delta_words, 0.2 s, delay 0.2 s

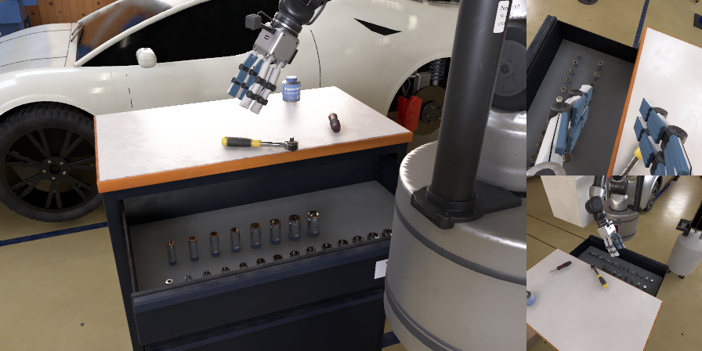R -44 315 999, -52 84 -17, -39 -6 92, 66. Camera 1481, -1 45 89, 100 2 0

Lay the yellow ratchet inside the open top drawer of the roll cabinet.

R right 23 down 31 away 70 tipnear 2 cw 18 tipleft 4
